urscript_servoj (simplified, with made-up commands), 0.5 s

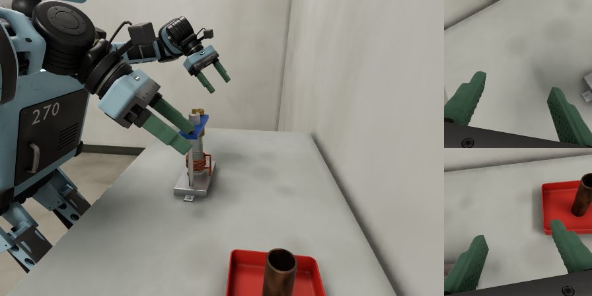R joints 136 66 -101 128 -117 63 61, 532 -257 1099, 73 14 -67, 18 -98 -1, 70. L joints 114 59 -74 126 -113 79 25, 525 226 1092, 64 -15 -76, -56 -77 -32, 70. Torso joints 432. Base. Camera 636 -626 1251, -11 90 -42, 99 12 1
right: servoj([2.3727, 1.1487, -1.7650, 2.2373, -2.0454, 1.1017, 1.0592])
right: rq_move(92)
left: servoj([1.9893, 1.0253, -1.2926, 2.1910, -1.9793, 1.3752, 0.4374])
left: rq_move(94)
set_torso([0.432])
set_base([0.000, 0.000, 0.0000])

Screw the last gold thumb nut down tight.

left: servoj([1.9217, 1.1285, -1.2625, 2.2445, -2.1086, 1.2772, 0.9467])
set_base([0.000, 0.000, -0.0003])
